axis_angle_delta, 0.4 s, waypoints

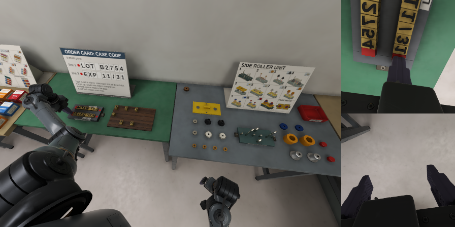R 350 -99 862, 0 0 -100, 0 -100 0, 94. L 95 833 905, 1 0 -100, -81 -58 0, 0. Base. Head 42 59. Camera 211 46 1607, 39 35 -85, 67 -74 0

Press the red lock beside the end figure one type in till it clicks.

right position: 0.0 -0.1 0.0
left position: 0.1 -0.2 -1.6
base: 0.0 0.0 0.0
head: -0.2 0.0
